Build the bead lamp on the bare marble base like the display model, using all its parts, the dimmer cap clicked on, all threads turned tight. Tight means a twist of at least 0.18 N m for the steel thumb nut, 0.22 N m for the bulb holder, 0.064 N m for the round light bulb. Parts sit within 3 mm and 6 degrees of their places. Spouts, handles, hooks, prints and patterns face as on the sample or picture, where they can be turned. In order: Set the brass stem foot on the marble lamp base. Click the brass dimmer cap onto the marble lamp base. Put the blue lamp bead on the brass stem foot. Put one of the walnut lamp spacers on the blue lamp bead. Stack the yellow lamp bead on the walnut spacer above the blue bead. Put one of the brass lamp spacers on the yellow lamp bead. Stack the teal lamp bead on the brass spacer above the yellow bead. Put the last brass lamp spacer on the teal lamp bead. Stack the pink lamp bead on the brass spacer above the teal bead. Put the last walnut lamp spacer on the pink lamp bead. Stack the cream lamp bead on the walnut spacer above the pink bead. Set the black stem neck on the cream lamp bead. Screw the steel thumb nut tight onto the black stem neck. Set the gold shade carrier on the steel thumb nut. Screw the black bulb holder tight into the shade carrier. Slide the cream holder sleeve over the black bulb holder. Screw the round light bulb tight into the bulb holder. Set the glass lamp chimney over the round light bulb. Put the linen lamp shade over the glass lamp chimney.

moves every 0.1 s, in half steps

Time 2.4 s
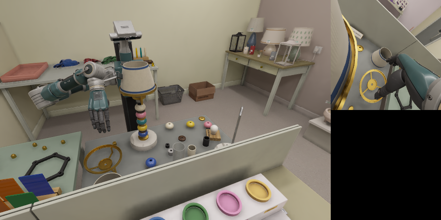C531 R436601396501600500530499405096t515488623i521606624m504606625r487607622l472604602e353587427

R501498502
R496494502
R490486498
R486482498
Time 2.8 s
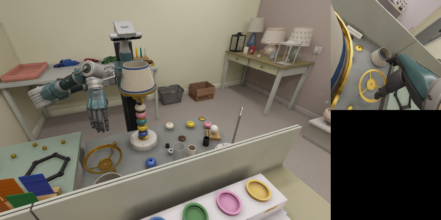C531 R434600395501600500530499405096t515488623i521606624m504606625r487607622l472604602e352587427

R484480499
R488486499
hold
hold
hold
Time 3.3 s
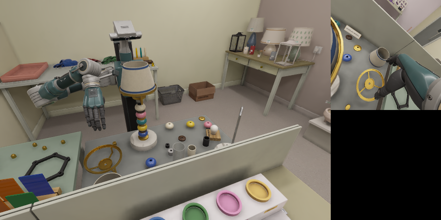C531 R432598394501600500530499405096t515488623i521606624m504606625r487607622l472604602e351586428

hold
hold
R503498505
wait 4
Ri499500500m500491500r500498500
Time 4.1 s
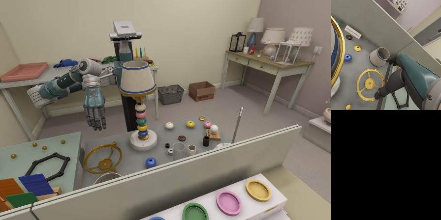C531 R433598395501600500530499405096t515488623i521606624m504606625r487607622l472604602e351586428

Ri497500500m500470494r500475500l501490505
Ri495500500m501447474r501445484l504460505
Ri495500500m502448453r502440459l507438484
Rm502469456r503460446l506447457
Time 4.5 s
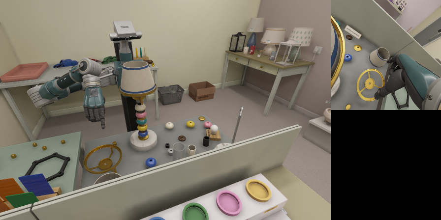C531 R433598395501600500530499405073t515488623i516605624m505548591r489546595l477552600e351586428

Rm501490474r502485464l503474455
Rr501498486l500497472
Rm500499498r500500498l500501491
Rr500501496l500500496
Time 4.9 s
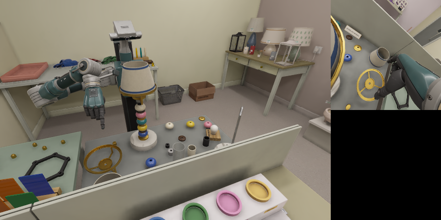C531 R433598395501600500530499405071t515488623i515605624m506544575r490540570l478539561e351586428

hold
Rr500500498
R504500498500502500500r500500499
R511506486501506497500
